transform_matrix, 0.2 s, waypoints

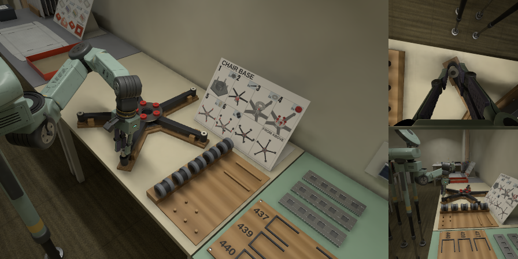R 448 -166 100, -15 3 -99, -15 99 5, 22. Base. Camera 94 -827 828, 55 51 -66, 71 -70 6
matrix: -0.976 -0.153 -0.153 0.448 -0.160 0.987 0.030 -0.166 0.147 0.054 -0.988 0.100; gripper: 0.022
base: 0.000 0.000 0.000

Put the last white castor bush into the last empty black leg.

matrix: -0.976 -0.153 -0.153 0.448 -0.158 0.987 0.024 -0.166 0.147 0.047 -0.988 0.091; gripper: 0.019
